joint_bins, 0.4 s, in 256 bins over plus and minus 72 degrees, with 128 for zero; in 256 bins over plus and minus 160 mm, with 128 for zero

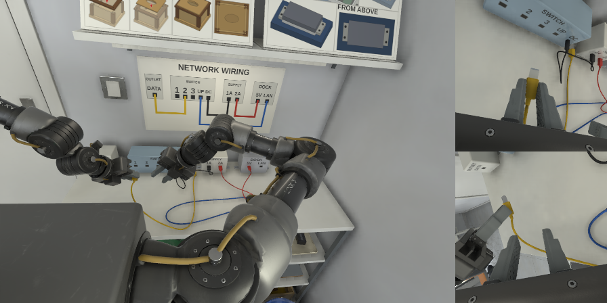R joints 85 47 -83 121 -53 -2 -13, 502 -125 157, 21 63 -74, 0 -76 -65, 31. L joints 108 8 -123 115 -36 -34 13, 544 -24 120, 54 -42 -73, -5 -89 46, 15. Torso joints 685. Base. Camera -46 -238 654, 81 -15 -57, -11 -99 11

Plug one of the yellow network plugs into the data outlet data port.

131 128 127 130 123 123 131 73 129 137 125 116 116 150 111 0 128 128 128 128
